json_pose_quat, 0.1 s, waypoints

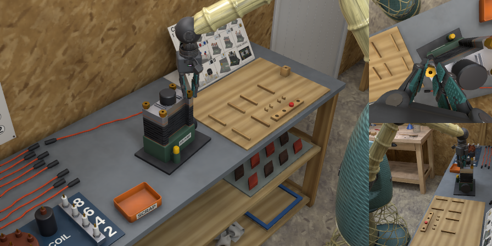R 757 -23 242, 0 -1 -100, 80 60 0, 22. Camera 92 1217 1197, 38 -69 -62, -88 -48 -1
{"arm": {"position": [0.757, -0.023, 0.242], "rotation": [0.003, 0.447, 0.894, -0.004], "gripper": 0.022}}

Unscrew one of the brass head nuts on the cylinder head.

{"arm": {"position": [0.758, -0.022, 0.241], "rotation": [-0.001, 0.319, 0.948, -0.001], "gripper": 0.000}}
